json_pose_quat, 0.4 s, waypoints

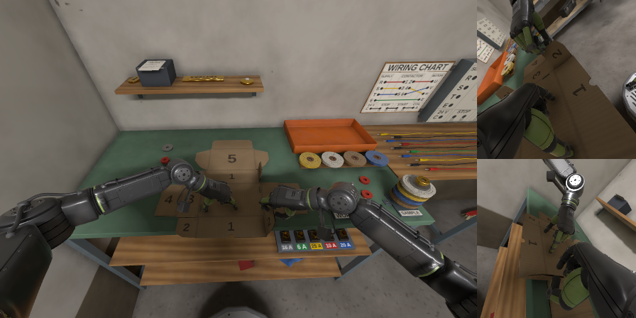R 402 -126 58, 12 24 -96, 44 86 27, 6, tips 19 33 102, 18 65 107, 6 44 75, -10 40 66, -21 39 60. L 452 40 15, 2 -1 -100, -3 100 -1, 65, tips 14 9 123, 14 -98 125, 6 -44 74, -10 -40 66, -21 -39 60. Base. Camera 100 -6 594, 72 -3 -69, -5 -100 0
{"right": {"position": [0.402, -0.126, 0.058], "rotation": [0.029, 0.232, 0.963, 0.134], "gripper": 0.006, "thumb": [0.019, 0.033, 0.102], "index": [0.018, 0.065, 0.107], "middle": [0.006, 0.044, 0.075], "ring": [-0.010, 0.040, 0.066], "little": [-0.021, 0.039, 0.060]}, "left": {"position": [0.452, 0.040, 0.015], "rotation": [0.008, -0.015, 1.000, -0.005], "gripper": 0.065, "thumb": [0.014, 0.009, 0.123], "index": [0.014, -0.098, 0.125], "middle": [0.006, -0.044, 0.074], "ring": [-0.010, -0.040, 0.066], "little": [-0.021, -0.039, 0.060]}, "base": [0.000, 0.000, 0.000]}

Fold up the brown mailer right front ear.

{"right": {"position": [0.402, -0.075, 0.047], "rotation": [0.022, 0.232, 0.966, 0.113], "gripper": 0.007, "thumb": [0.019, 0.032, 0.106], "index": [0.017, 0.064, 0.108], "middle": [0.006, 0.043, 0.074], "ring": [-0.010, 0.040, 0.067], "little": [-0.021, 0.040, 0.059]}, "left": {"position": [0.450, 0.043, 0.001], "rotation": [0.005, -0.016, 1.000, 0.016], "gripper": 0.051, "thumb": [0.015, 0.008, 0.123], "index": [0.017, -0.092, 0.128], "middle": [0.006, -0.044, 0.075]}}
